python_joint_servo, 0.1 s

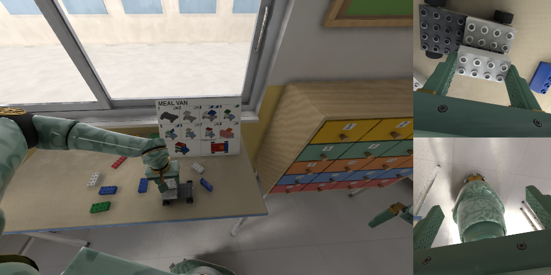R joints 107 97 -107 126 -127 110 -136, 295 -440 202, -16 1 -99, -76 -64 12, 110. L joints 91 51 -115 120 -134 78 -110, 386 222 80, 1 -1 -100, -29 96 -1, 62. Torso joints 298. Base. Camera 161 16 615, 68 14 -72, 20 -98 0
right.servo_j([1.864, 1.700, -1.876, 2.197, -2.225, 1.924, -2.381])
right.gripper.move(0.110)
left.servo_j([1.584, 0.884, -2.006, 2.091, -2.334, 1.353, -1.920])
left.gripper.move(0.062)
torso.move(0.298)
base.move(0.000, 0.000, 0.000)

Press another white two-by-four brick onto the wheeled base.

left.servo_j([1.582, 0.883, -2.006, 2.091, -2.337, 1.353, -1.916])
left.gripper.move(0.052)
